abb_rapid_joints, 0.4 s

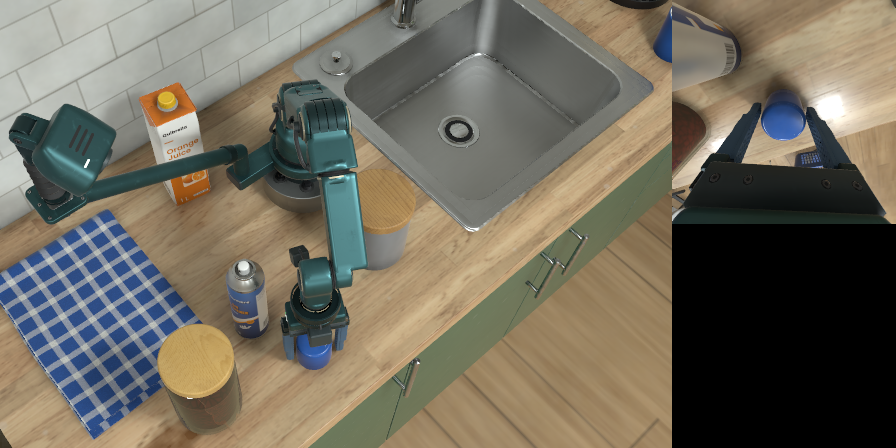R joints 30 42 87 0 51 -1, 270 -200 24, 0 0 -100, 48 88 0, 66. Camera 618 -507 1133, -38 37 -85, 65 76 3
MoveAbsJ [29.5,41.6,87.3,-0.1,51.0,-1.0], vmax, fine, tool0;
g_MoveTo 65.9;

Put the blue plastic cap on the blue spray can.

g_MoveTo 52.0;
